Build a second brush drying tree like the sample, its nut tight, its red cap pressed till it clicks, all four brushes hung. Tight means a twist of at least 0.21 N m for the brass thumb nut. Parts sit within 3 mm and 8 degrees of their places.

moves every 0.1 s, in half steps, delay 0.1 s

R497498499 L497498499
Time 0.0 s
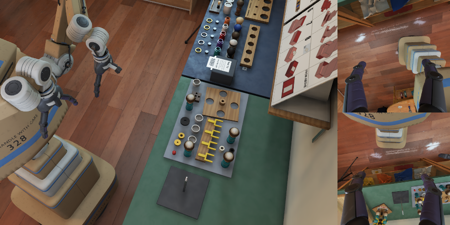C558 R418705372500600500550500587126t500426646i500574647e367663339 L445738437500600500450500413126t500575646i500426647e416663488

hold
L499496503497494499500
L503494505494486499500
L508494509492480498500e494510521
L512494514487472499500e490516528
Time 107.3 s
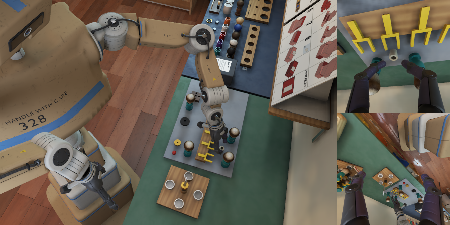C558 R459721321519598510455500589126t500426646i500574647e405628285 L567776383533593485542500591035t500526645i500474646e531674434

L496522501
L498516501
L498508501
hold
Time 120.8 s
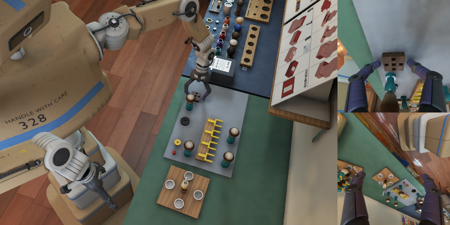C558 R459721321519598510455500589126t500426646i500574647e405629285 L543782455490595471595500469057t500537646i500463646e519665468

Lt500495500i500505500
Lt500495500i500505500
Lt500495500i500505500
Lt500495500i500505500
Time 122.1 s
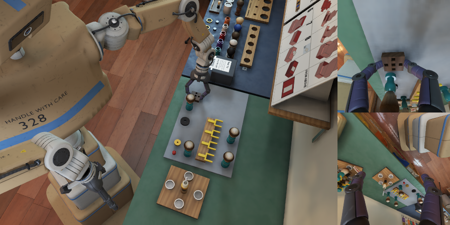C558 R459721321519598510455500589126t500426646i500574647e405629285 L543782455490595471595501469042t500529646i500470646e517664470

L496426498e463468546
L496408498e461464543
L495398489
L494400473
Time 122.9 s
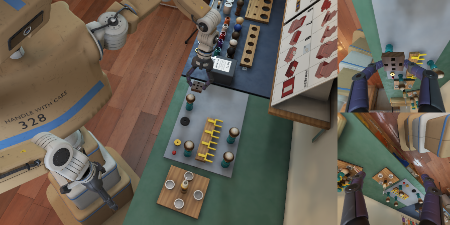C558 R459721321519598510455500589126t500426646i500574647e405629285 L541749441491595471595499469042t500529646i500470646e505654482

L479482396
L479482396
L480482398
L481482395498502501500
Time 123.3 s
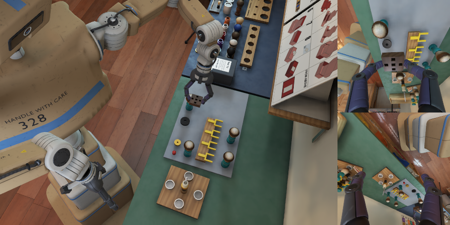C558 R459721321519598510455500589126t500426646i500574647e405629285 L537746415490595471595500468042t500529646i500470646e514656475

L481482395
L480482393
L478482395499502498500
L480482398
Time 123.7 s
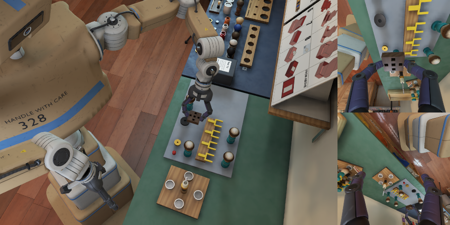C558 R459721321519598510455500589126t500426646i500574647e405629285 L534743395489595471594501467042t500529646i500470646e524660461

L481480395
L480482398e536498406
L480482398500502500500
L482480397
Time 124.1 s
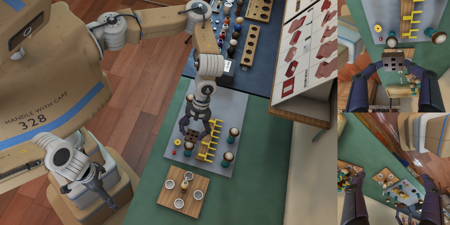C558 R459721321519598510455500589126t500426646i500574647e405629285 L530739369489595471594500466042t500529646i500470646e532660441

L479482399
L480482398
L482482404
L483486416499502498500
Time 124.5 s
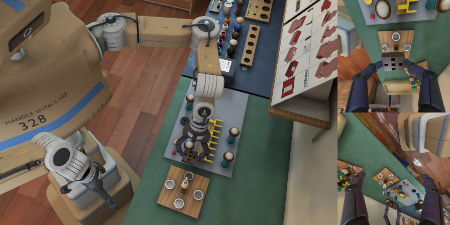C558 R459721321519598510455500589126t500426646i500574647e405629285 L527736346489595471594501466042t500529646i500470646e534660419

L486502447
L491516475
L496514493
hold
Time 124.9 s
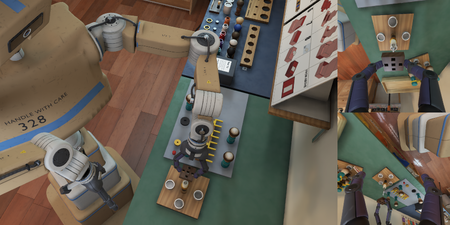C558 R459721321519598510455500589126t500426646i500574647e405629285 L525738338489595471594500465042t500529646i500470646e533661411

hold
hold
hold
hold
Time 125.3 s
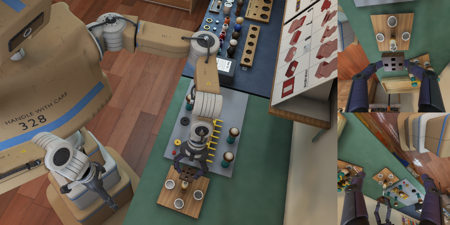C558 R459721321519598510455500589126t500426646i500574647e405629285 L526738338489595471594500465042t500529646i500470646e533662411

hold
L496508501
L494518499
L494518499502500499500
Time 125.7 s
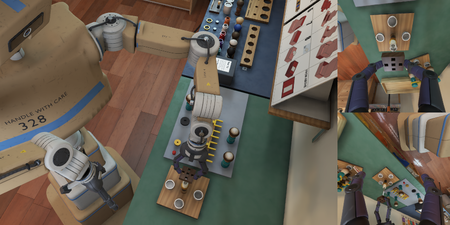C558 R459721321519598510455500589126t500426646i500574647e405629285 L525741338489595471594500465042t500529646i500470646e533663411

L496512498
L497508499
L497506502
L497502502500498500500
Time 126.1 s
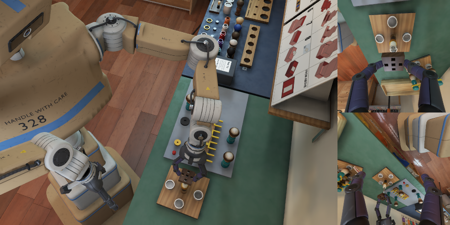C558 R459721321519598510455500589126t500426646i500574647e405629285 L525744338490595472594500465042t500529646i500470646e532664410

hold
hold
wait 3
L497514499
L497530499500502500500
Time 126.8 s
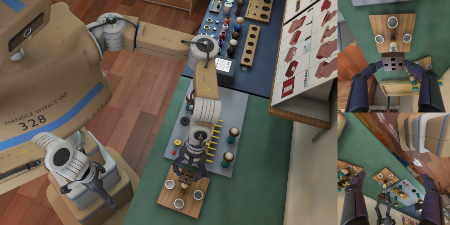C558 R459721321519598510455500589126t500426646i500574647e405629285 L525744338490595472594500466042t500529646i500470646e532665410

L496528501
L497516502
L496510501
L496508501
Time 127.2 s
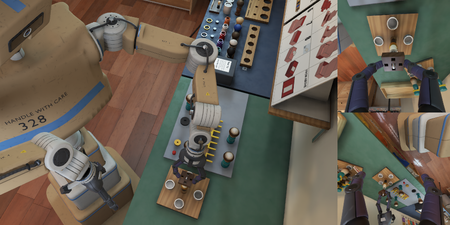C558 R459721321519598510455500589126t500426646i500574647e405629285 L525750338489595472594500465042t500529646i500470646e532668409

hold
L497500502
hold
hold
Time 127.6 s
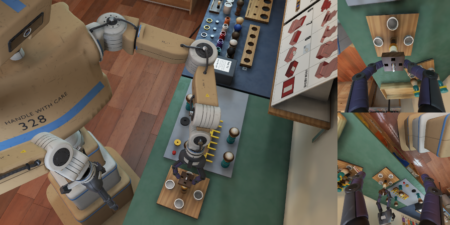C558 R459721321519598510455500589126t500426646i500574647e405629285 L525751338489595472594500465042t500529646i500470646e532668409

L497514499
L497530499
L497528499
L497518502
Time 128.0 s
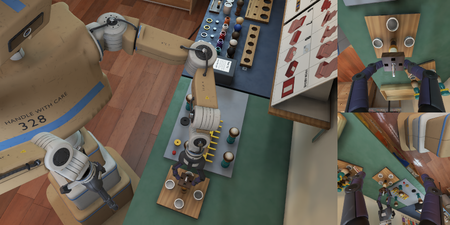C558 R459721321519598510455500589126t500426646i500574647e405629285 L525756338489595472594500465042t500529646i500470646e531671408

L497508502
hold
hold
L497496499t500493498i500510498
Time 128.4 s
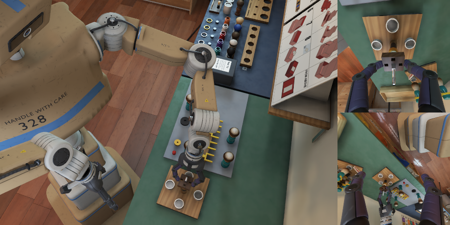C558 R459721321519598510455500589126t500426646i500574647e405629285 L525758338489595472594500465043t500530646i500470646e531672409

Lt500499500i500501500
L496494501t500502500i500498500
L496492501t500504500i500496500
L498482501t500506500i500495500
L498470501500498500500t500505500
L502450506503492501500i500498500
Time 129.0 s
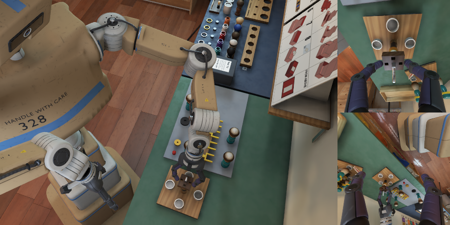C558 R459721321519598510455500589126t500426646i500574647e405629285 L525756338489595472594500465053t500535646i500465647e531670409

L507440514505482504500t500501500e507462507
L522466529510462508500e506476508
L533502543517444511500
L538518549519434511500
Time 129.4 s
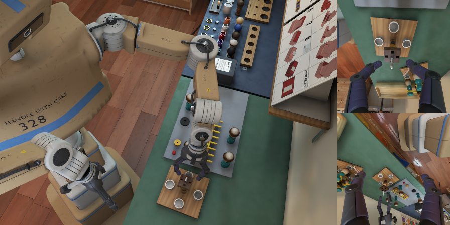C558 R459720321519598510455500589126t500426646i500574647e405629285 L530748344491597476599507493056t500537646i500464647e532666412

L538522549518434509500
L538522549517434508500
L538522549516434506500
L538520549517434503500
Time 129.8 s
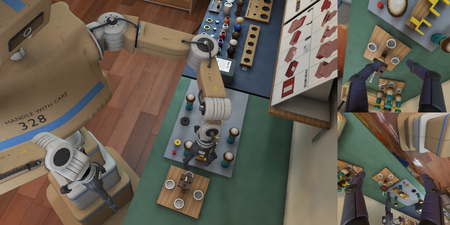C558 R459721321519598510455500589126t500426646i500574647e405629285 L538754354494599484592512537056t500537646i500464647e532669415

L538522549516432502500
L538522549514432500500
L538522549514432500500
L533532546513438498500
